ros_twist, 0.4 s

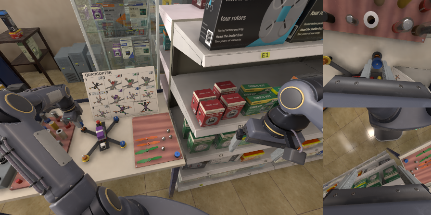R 307 -204 305, 0 0 -100, 0 100 0, 110. L 418 574 77, 0 0 -100, 89 45 0, 27. Base. Camera 51 20 701, 68 16 -72, 23 -97 0

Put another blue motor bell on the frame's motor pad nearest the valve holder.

right_twist: {linear: {x: 0.000, y: -0.001, z: 0.000}, angular: {x: 0.00, y: 0.00, z: 0.00}}
right_gripper: {position: 0.110}
left_twist: {linear: {x: 0.000, y: 0.001, z: -0.025}, angular: {x: 0.00, y: 0.00, z: 0.00}}
left_gripper: {position: 0.000}
cmd_vel: {linear: {x: 0.000, y: 0.000}, angular: {z: 0.000}}
